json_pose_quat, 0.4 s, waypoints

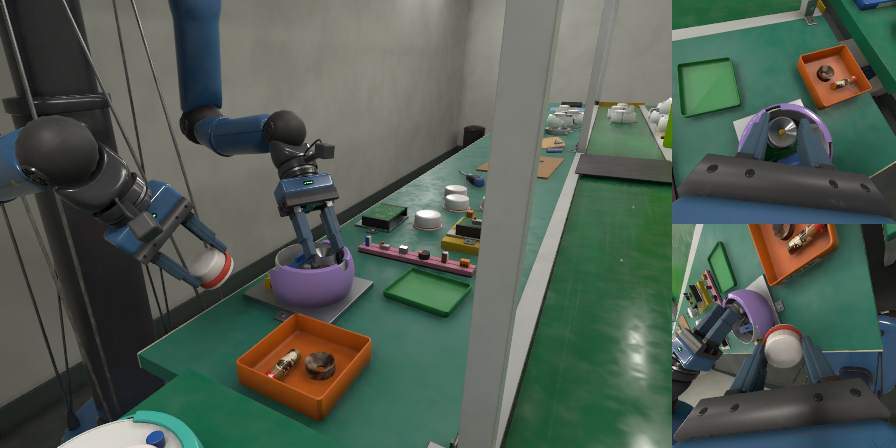R 352 -96 123, 20 58 -79, -16 -78 -61, 49. L 443 76 97, 55 -33 -77, -50 -86 1, 39. Base. Camera 798 -455 383, -49 79 -36, 85 52 -2
{"right": {"position": [0.352, -0.096, 0.123], "rotation": [0.317, -0.939, 0.108, -0.072], "gripper": 0.049}, "left": {"position": [0.443, 0.076, 0.097], "rotation": [0.091, 0.908, -0.245, 0.329], "gripper": 0.039}, "base": [0.000, 0.000, 0.000]}

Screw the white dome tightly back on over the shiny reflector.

{"right": {"gripper": 0.041}, "left": {"position": [0.443, 0.076, 0.091], "gripper": 0.038}}
